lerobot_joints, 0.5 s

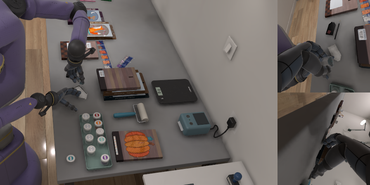R joints 46 -16 -91 62 -11 -13 -20, 382 302 25, 76 49 -41, -54 84 2, 83, tips 17 -11 104, 26 92 107, 7 92 107. L joints 57 66 -61 128 80 -102 -127, 368 334 134, 45 1 -90, 89 -11 44, 26, tips 17 -18 106, 26 -59 107, 7 -59 107. Torso joints 312. Camera 1030 -524 1144, -28 67 -69, 84 51 15
{"right_j1.pos": 46.2, "right_j2.pos": -16.0, "right_j3.pos": -91.4, "right_j4.pos": 61.6, "right_j5.pos": -10.6, "right_j6.pos": -13.2, "right_j7.pos": -20.4, "right_grip.pos": 100, "right_thumb_x.pos": 16.8, "right_thumb_y.pos": -10.8, "right_thumb_z.pos": 104.2, "right_index_x.pos": 26.3, "right_index_y.pos": 92.0, "right_index_z.pos": 106.7, "right_middle_x.pos": 7.2, "right_middle_y.pos": 92.0, "right_middle_z.pos": 106.7, "left_j1.pos": 57.4, "left_j2.pos": 66.1, "left_j3.pos": -60.7, "left_j4.pos": 127.6, "left_j5.pos": 79.7, "left_j6.pos": -102.1, "left_j7.pos": -127.2, "left_grip.pos": 31, "left_thumb_x.pos": 16.8, "left_thumb_y.pos": -18.2, "left_thumb_z.pos": 105.7, "left_index_x.pos": 26.3, "left_index_y.pos": -59.5, "left_index_z.pos": 106.6, "left_middle_x.pos": 7.2, "left_middle_y.pos": -59.5, "left_middle_z.pos": 106.6, "t1.pos": 312.5}

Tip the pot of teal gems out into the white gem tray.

{"right_j1.pos": 46.3, "right_j2.pos": -16.1, "right_j3.pos": -91.6, "right_j4.pos": 61.5, "right_j5.pos": -10.5, "right_j6.pos": -13.4, "right_j7.pos": -20.5, "right_grip.pos": 100, "right_thumb_x.pos": 16.7, "right_thumb_y.pos": -10.8, "right_thumb_z.pos": 104.2, "right_index_x.pos": 26.3, "right_index_y.pos": 92.0, "right_index_z.pos": 105.7, "right_middle_x.pos": 7.2, "right_middle_y.pos": 91.7, "right_middle_z.pos": 106.6, "left_j1.pos": 57.4, "left_j2.pos": 66.1, "left_j3.pos": -60.7, "left_j4.pos": 127.6, "left_j5.pos": 79.7, "left_j6.pos": -102.1, "left_j7.pos": -127.2, "left_grip.pos": 13, "left_thumb_x.pos": 18.4, "left_thumb_y.pos": -26.4, "left_thumb_z.pos": 104.5, "left_index_x.pos": 26.3, "left_index_y.pos": -54.5, "left_index_z.pos": 104.7, "left_middle_x.pos": 7.2, "left_middle_y.pos": -56.9, "left_middle_z.pos": 106.0, "t1.pos": 312.4}
